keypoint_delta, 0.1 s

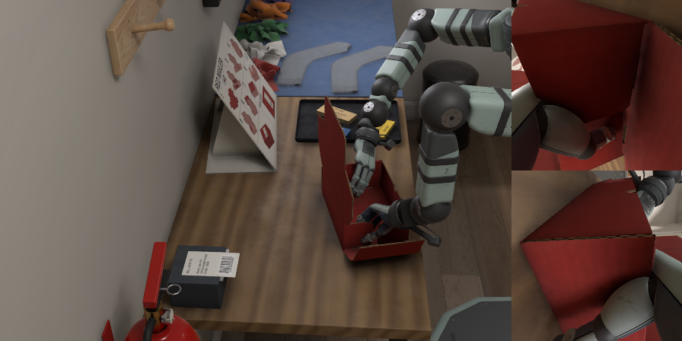R 192 1077 1479, -53 81 -26, 13 -22 -97, 77, tips 15 -9 103, 18 80 105, 3 81 105, -10 81 102. L 195 1080 1282, -67 74 -9, 11 -2 -99, 0, tips 13 -32 103, 18 -42 105, 4 -41 103, -10 -39 101. Base. Camera 1105, -3 57 82, 100 5 0

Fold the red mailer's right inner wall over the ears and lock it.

R503510500497498494495499503t498503501i500500500m500500500r500500500 L499505499501501500501501500t501498499i500502499 B500500500
